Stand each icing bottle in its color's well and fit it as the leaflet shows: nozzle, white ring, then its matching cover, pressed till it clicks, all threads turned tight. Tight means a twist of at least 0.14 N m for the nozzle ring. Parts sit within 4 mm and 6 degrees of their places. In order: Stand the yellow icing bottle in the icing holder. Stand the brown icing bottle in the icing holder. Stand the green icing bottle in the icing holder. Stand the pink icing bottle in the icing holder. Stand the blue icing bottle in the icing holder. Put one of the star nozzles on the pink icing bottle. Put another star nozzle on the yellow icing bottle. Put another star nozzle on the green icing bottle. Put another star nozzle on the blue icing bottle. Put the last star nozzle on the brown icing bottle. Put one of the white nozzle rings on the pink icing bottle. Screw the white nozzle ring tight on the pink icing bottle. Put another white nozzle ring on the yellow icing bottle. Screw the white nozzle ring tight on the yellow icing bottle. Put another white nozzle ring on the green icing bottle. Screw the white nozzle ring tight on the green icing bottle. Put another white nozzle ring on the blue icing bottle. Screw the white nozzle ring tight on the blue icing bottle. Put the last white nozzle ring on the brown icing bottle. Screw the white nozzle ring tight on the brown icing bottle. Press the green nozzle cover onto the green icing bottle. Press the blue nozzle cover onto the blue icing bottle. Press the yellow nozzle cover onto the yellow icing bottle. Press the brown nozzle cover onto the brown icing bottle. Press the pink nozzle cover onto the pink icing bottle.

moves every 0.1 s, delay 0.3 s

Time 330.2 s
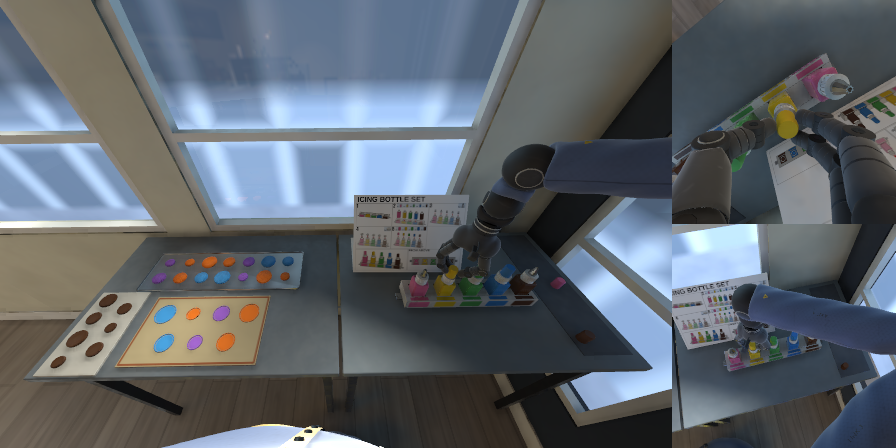C542 R589647355494600504419493558020t500479674i515524677m485520676e671526286

R525479478m500501500
R536489472499500499500t500497501m500503501
R543500469t500496502i500501501m500504502
R545507470499500499500t500496502e522515451
R545509472499500498500
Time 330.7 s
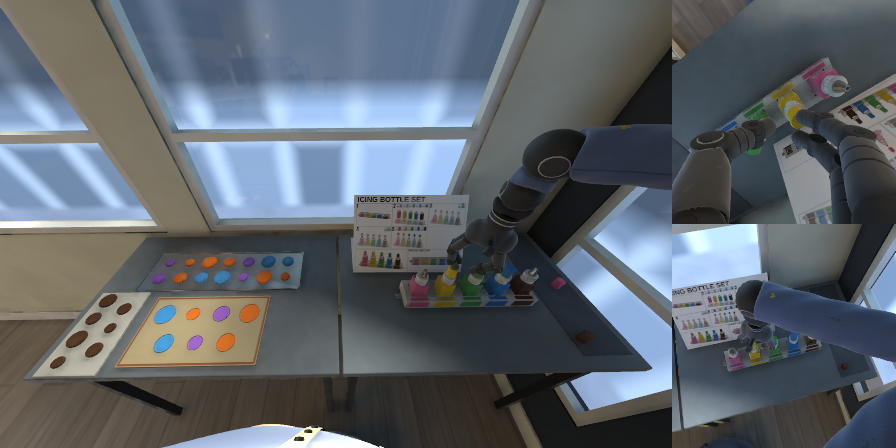C542 R597637349494600504419492558022t500478674i515525677m485522676e678523271

R545510475t500498501m500501500
R546512477499500498500
R547513478e511519459
R548514479499500498500
R548515482499500498500
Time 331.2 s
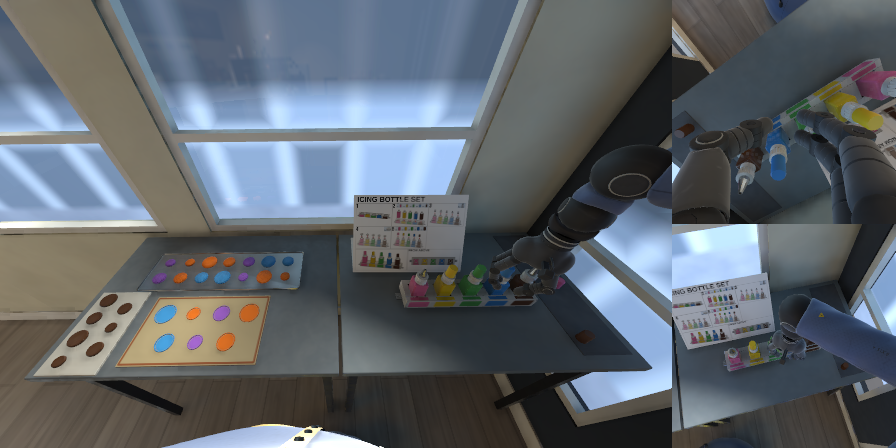C542 R620641335495600503419494558029t500474676i515526678m485525678e686531249

R548516484499500498500
R549516486e504518470
R549517488499500498500e503514475
R548519490e502513480
R548520492500500497500
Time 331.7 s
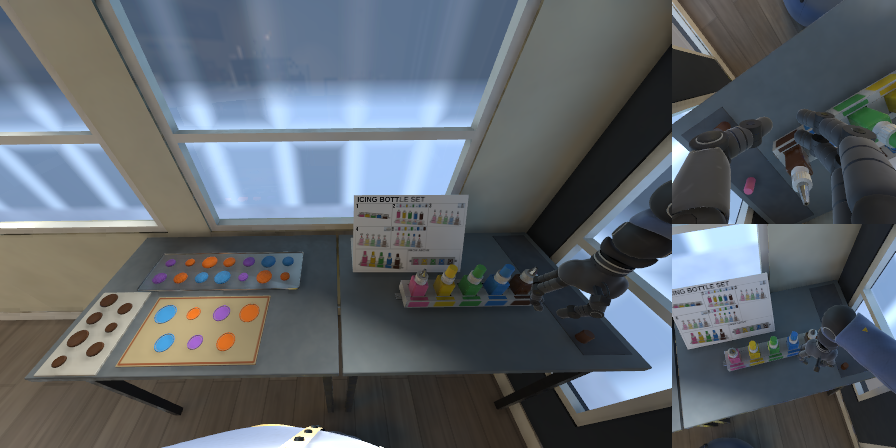C542 R647650325496600502419496558030t500473677i515526678m485526678e691542228

R547520494500500497500
R542520496
R532519498500500498500
R521515499
R511509500
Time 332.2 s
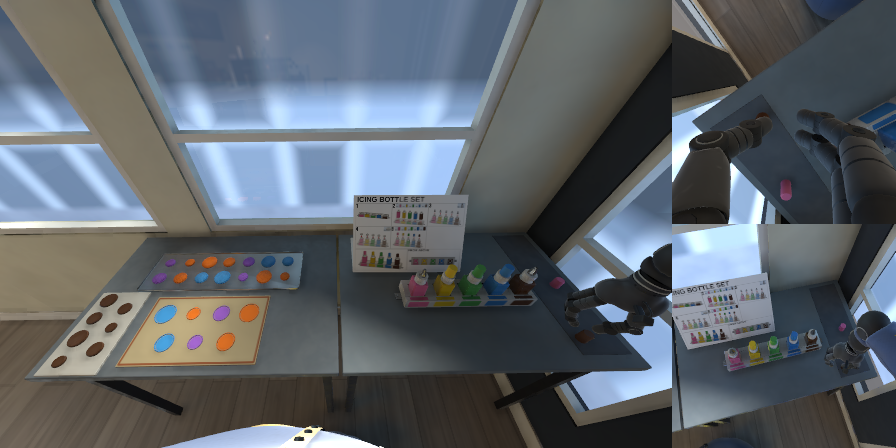C542 R676663319498600500419499558030t500473677i515526678m485526678e692550216

R503504500500500499500
hold
hold
R499498500
hold
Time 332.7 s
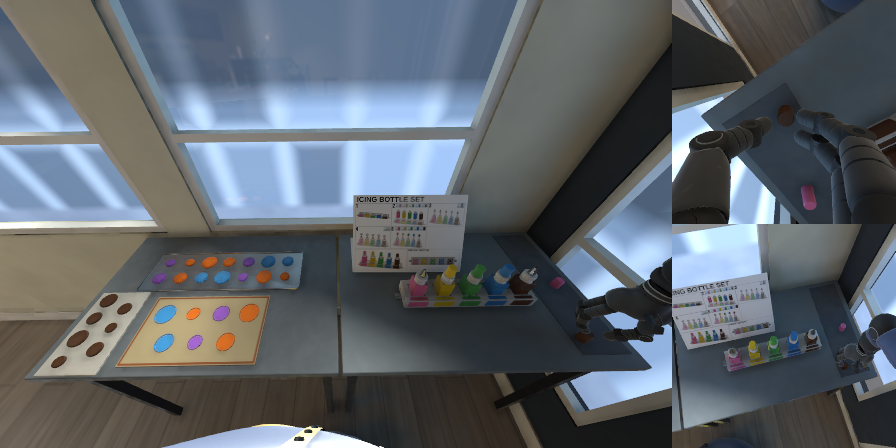C542 R685669318500600500419500558030t500473677i515526678m485526678e692552216

hold
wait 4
R498504500
R497510499
R498514499
R498514499e501509502
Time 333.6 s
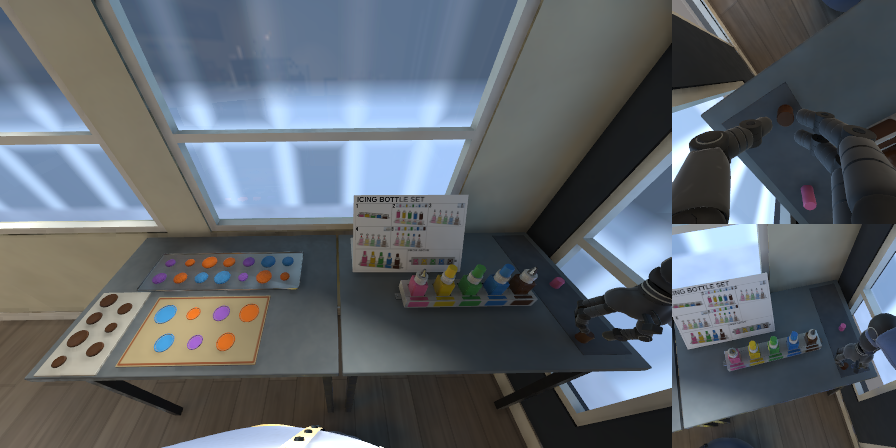C542 R685670319500600500419500558030t500473677i515526678m485526678e692552217

R498511499
R499508498
hold
hold
hold
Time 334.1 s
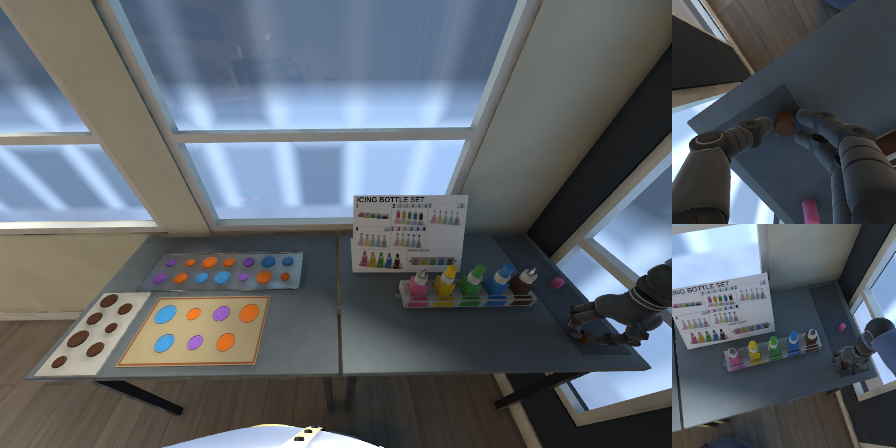C542 R685678319500600500419500558030t500473677i515526678m485526678e692555219

Rt500505500i500495500m500495500
R499499500
Rt500505500i500495500m500495500
Rt500502500i500499500m500499500
Rt500511496i500492497m500492497
Rt500524489i500481493m500481493
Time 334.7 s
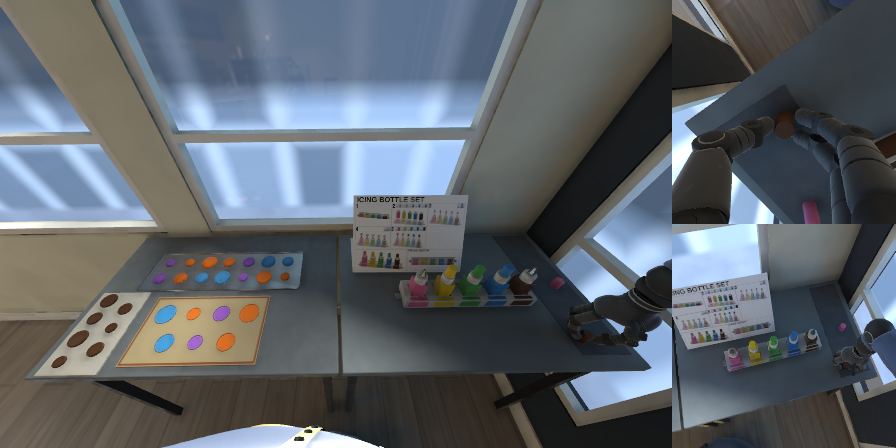C542 R685678319500600500419500558023t500476677i515522678m485522678e692555219

Rt500534481i500472487m500472487
Rt500532483i500473488m500474488
R498495500
R496489502m500474489
R493482507
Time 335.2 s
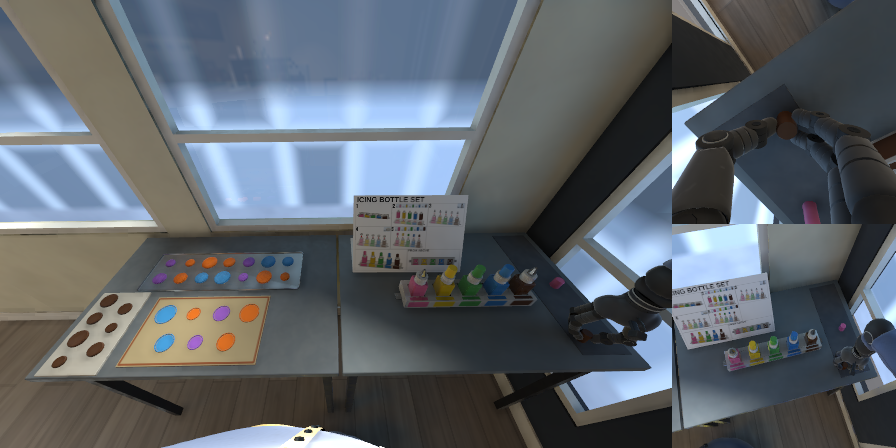C542 R685678319500600500419500558015t500482675i515519677m485519677e692555219

R489476512
R484470517
R481464521
R479462524e498484523
R478462525e497482525
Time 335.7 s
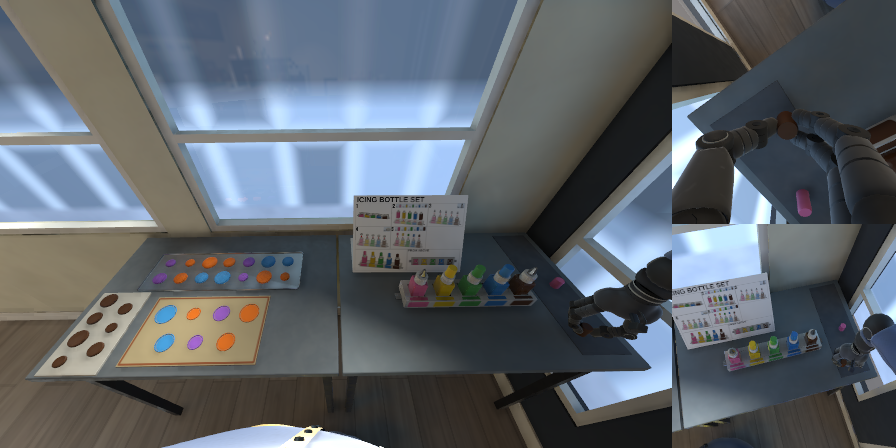C542 R682672322500600500419500558014t500482675i515519677m485519677e692553220

R477463526e496482527
R477464527t500530485m500475489e495484529
R476465527e494481529
R476466527e492475529
R475468528e489470532
